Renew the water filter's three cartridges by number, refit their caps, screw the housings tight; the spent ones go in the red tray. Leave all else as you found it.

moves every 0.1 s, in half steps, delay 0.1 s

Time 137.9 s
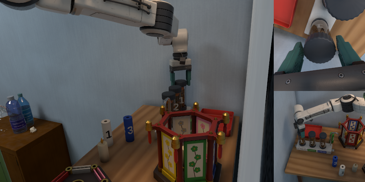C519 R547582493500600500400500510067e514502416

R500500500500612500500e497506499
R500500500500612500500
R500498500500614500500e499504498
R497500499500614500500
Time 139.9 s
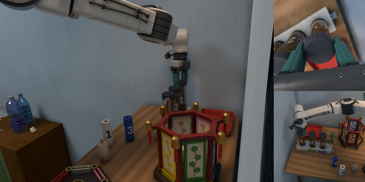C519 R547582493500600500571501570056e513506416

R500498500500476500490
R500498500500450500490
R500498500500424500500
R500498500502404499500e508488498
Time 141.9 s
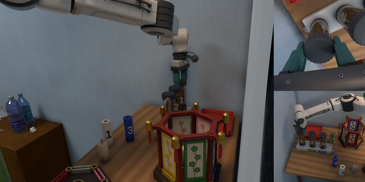C519 R547581493500600501448500415055e515500416

R500498500500392500500e501492504
R500498500500396500500
R500498500498416501500
R500498500500438500500
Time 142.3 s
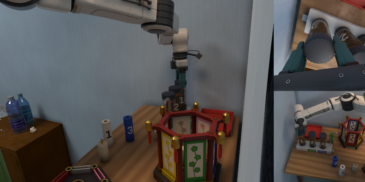C519 R547581493500600500521501402055e515499417

R500498500499466498500
hold
hold
R500498500500500500511
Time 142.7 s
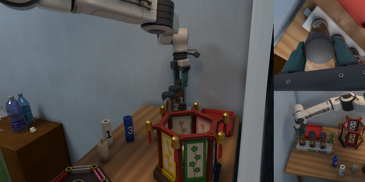C519 R547581493500600500541501409055e515499416

hold
hold
hold
hold
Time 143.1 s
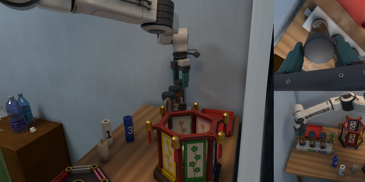C519 R547581493500600500541501409066e515499416

hold
R500500500500504500500
R500500500500524500500e501494502
R498500501500552500500
R498498501498580501500
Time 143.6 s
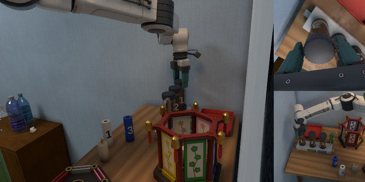C519 R547581493500600501523501403066e515498416

R499500498498600501500e497502499
R500500500500610500500
R502498499500614500500
R500500500500614500500e499504498
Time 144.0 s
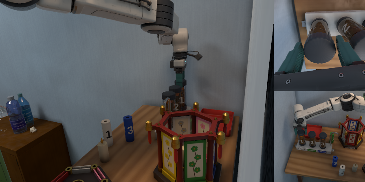C519 R547581493500600500449500414066e515500416

R499500498500612500500
R499500498500612500500
R497500499500612500500e501504502
R498500501500614500500
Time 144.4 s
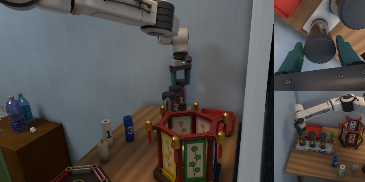C519 R547581493500600500402500480066e515501416

R500498500500614500500
R500500500500612500500e498506501
R500498500500612500500
R498498501500612500500
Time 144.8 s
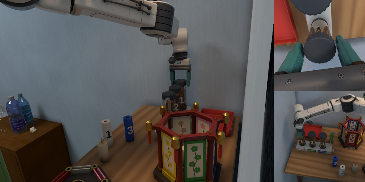C519 R547581493500600500419500559066e515502416

R499500498500614500500e498506501
R500500500500614500500
R500498500500612500500
R498500501500612500500e497506499
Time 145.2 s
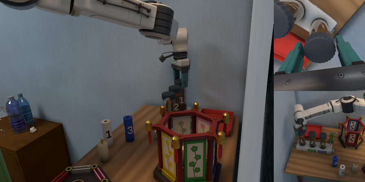C519 R547581493500600500489500599066e514504416

R500500500500608500500
R500500500500590500500
R499500498500566500500
R500498500500536500500
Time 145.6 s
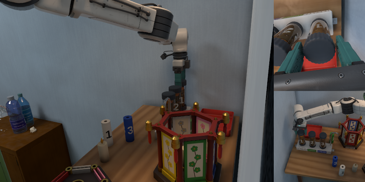C519 R547581493500600500552500585066e513505416

hold
hold
R499500498500500500460
R499500498500500500460
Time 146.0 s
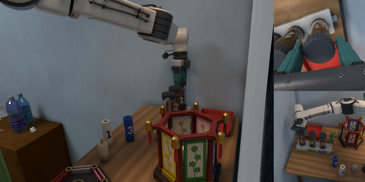C519 R547581493500600500557500582066e513506416

R500500500500500500460
hold
R500498500500500500460
R500498500500500500490
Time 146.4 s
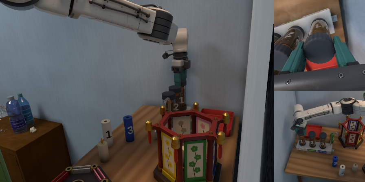C519 R547581493500600500557501582055e513506416

R500498500500496500490
R500498500500476500490e503490497
R500498500500450500500
R500498500500422500500
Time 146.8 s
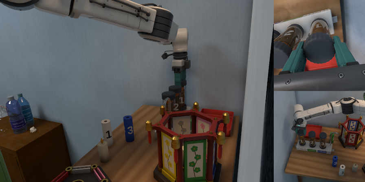C519 R547581493500600500541501591055e514505416

R500498500502404499500
R500498500502396499500e508488498
R500498500500392500500
R500498500500392500500
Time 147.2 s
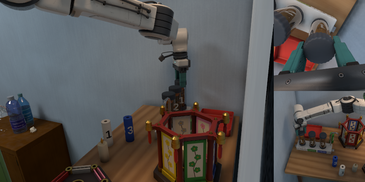C519 R547581493500600500469501595055e514503416

R500498500500392500500e503492495
R500498500500392500500
R500498500500394500500
R500498500500394500500e504490499
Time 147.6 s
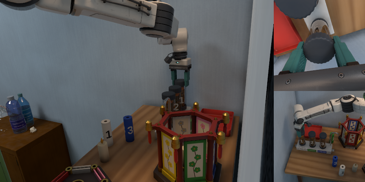C519 R547581493500600500411500545055e515502416

R500498500500392500500
R500498500500392500500
R500498500500392500500e502492499
R500498500500392500500
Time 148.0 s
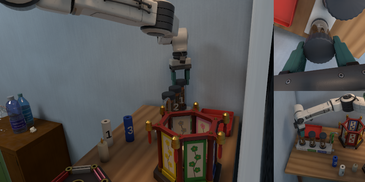C519 R547581493500600500405501468055e515500416

R500498500500392500500
R500498500500394500500e501492504
R500498500500394500500
R500498500498392501500
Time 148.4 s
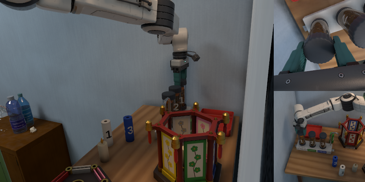C519 R547581493500600501456501410055e516499416

R500498500498392501500e497492505
R500498500500392500500
R500498500500396500500
R500498500500414500500
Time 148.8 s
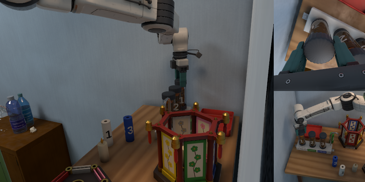C519 R547581493499600500532501405055e516498416

R500498500499438498500e501492502
R500492500500466500500
R500490500
R499492498
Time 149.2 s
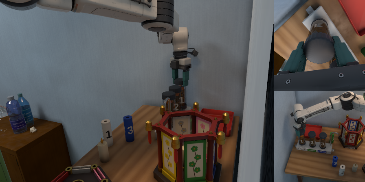C519 R547580493499600500558500419055e516497417

hold
hold
hold
R500484500
R500466500
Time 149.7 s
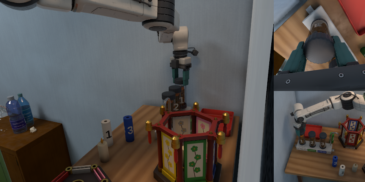C519 R547579493499600500558500419055e516496416

R500438500
R500416500
R500402500e518442486
R498400501e515440487
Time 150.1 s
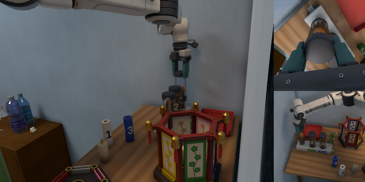C519 R547565493500600500558501419055e520487413

R499400498e511442490
R496406499
R484428501
R469458502
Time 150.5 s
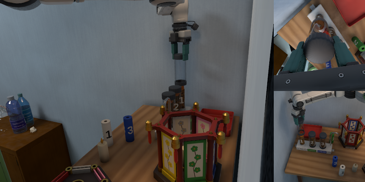C519 R546545493500600500558501419055e522477410

R444494504
R424526506e503536491
R414550507e499552498
R418566506e496542501
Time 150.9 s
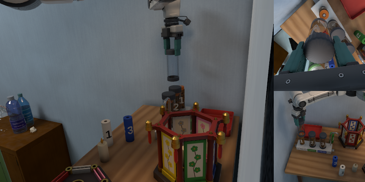C519 R534545494500600500558500419055e523482409

R430580506
R444592504
R461600502
R477604501
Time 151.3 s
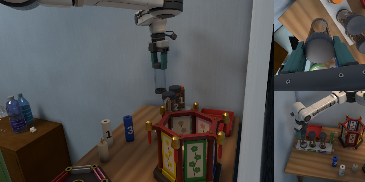C519 R520563495499600500558500419055e520493410

R490604501e480554511
R496598499e480546511
R500578500
R500558500
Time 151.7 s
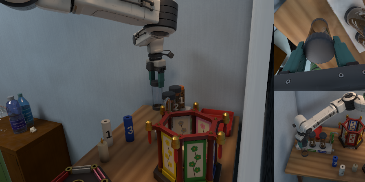C519 R518585495499600500558500419055e516504413

R500538500
R500524500
hold
R500502500
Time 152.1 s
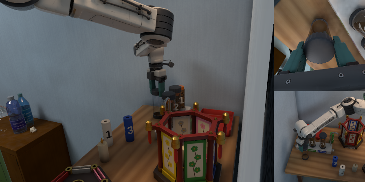C519 R518593495499600500558500419055e514507414

hold
hold
R500500500499500498514
hold
R500500500500500500500
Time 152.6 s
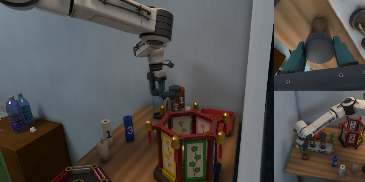C519 R518593495500600500558500419055e514507414

hold
hold
hold
hold
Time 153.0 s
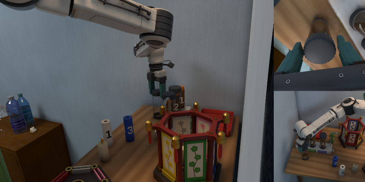C519 R518593495500600500558500419069e514507414

hold
R500492500
R500478500
R502452499
R504424499500504500500e522456489
R516412499500506500478e523448488
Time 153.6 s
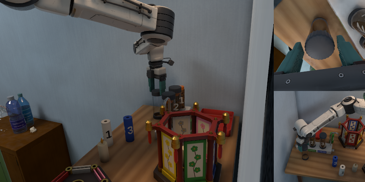C519 R518586495500600500558500418069e517502412

R537418496500508500500e520454489
R563442494498510501500e512464492
R589470494500510500500
R599498493500508500500
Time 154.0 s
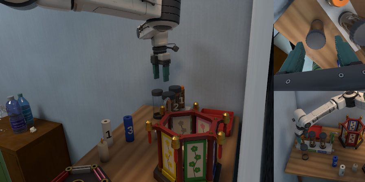C519 R528571495500600500552500415054e520494411

R592518491500508500500
R570538494500508500500
R541558497500506500500
R518562498500504500500
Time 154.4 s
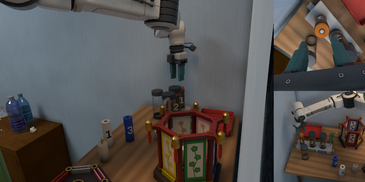C519 R546576493499600500547500412047e516499415

R506550500
R501530502e489510512
R498514501
hold
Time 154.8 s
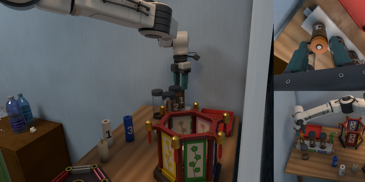C519 R547585493499600500546500411047e513502418

hold
hold
R500498500499500498460
R500498500499500498460
R500500500500500500460
